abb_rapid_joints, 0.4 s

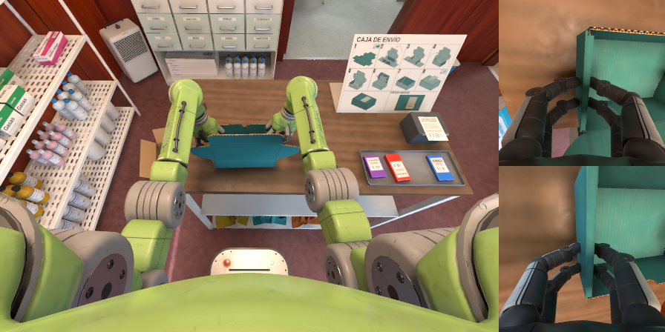R joints -5 5 60 33 52 -118 -46, 568 -99 46, 0 21 -98, -4 98 21, 2, tips 19 -7 144, 18 12 146, -18 12 145, -18 -7 144. L joints -3 -10 82 26 50 -119 137, 529 135 66, 0 -16 -99, 4 -99 16, 9, tips 19 15 144, 18 -10 142, -18 -11 142, -18 14 144. Torso joints 731. Base. Head 0 63. Camera 94 2 737, 46 0 -89, 0 -100 0
T_ROB_R: MoveAbsJ [-5.1,5.0,59.6,32.5,52.0,-117.9,-45.8], vmax, fine, tool0;
T_ROB_R: g_MoveTo 2.3;
T_ROB_R: Set_thumb [18.6,-6.5,144.1];
T_ROB_R: Set_index [18.4,11.7,145.9];
T_ROB_R: Set_middle [-18.4,11.8,144.9];
T_ROB_R: Set_ring [-18.4,-6.9,144.2];
T_ROB_L: MoveAbsJ [-2.9,-10.1,81.7,25.6,49.8,-119.0,136.9], vmax, fine, tool0;
T_ROB_L: g_MoveTo 8.5;
T_ROB_L: Set_thumb [18.6,14.6,143.7];
T_ROB_L: Set_index [18.4,-9.9,141.9];
T_ROB_L: Set_middle [-18.4,-10.5,141.7];
T_ROB_L: Set_ring [-18.4,13.8,144.3];
Set_torso [730.7];
Set_base [0.0,0.0,0.0];
Set_head [0.0,62.9];

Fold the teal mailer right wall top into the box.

T_ROB_R: MoveAbsJ [-5.0,5.0,58.3,32.5,51.3,-116.9,-46.7], vmax, fine, tool0;
T_ROB_R: g_MoveTo 0.0;
T_ROB_R: Set_thumb [18.5,21.5,125.9];
T_ROB_R: Set_index [18.4,-33.7,113.4];
T_ROB_R: Set_middle [-18.4,-30.7,115.6];
T_ROB_R: Set_ring [-18.4,31.9,115.1];
T_ROB_L: MoveAbsJ [-3.0,-9.5,82.6,24.8,50.4,-120.1,137.8], vmax, fine, tool0;
T_ROB_L: g_MoveTo 7.8;
T_ROB_L: Set_thumb [18.6,14.2,143.8];
T_ROB_L: Set_index [18.4,-9.6,141.7];
T_ROB_L: Set_middle [-18.4,-10.2,141.6];
T_ROB_L: Set_ring [-18.4,12.5,144.4];
